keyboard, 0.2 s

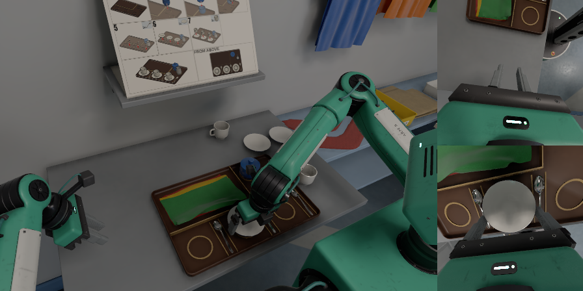R 144 721 497, -9 98 15, 88 1 47, 110. L -229 618 381, 43 87 23, 47 1 -88, 30. Base. Camera 774, 5 65 75, 100 -8 0

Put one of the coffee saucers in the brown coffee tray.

R> f7 s1 x3
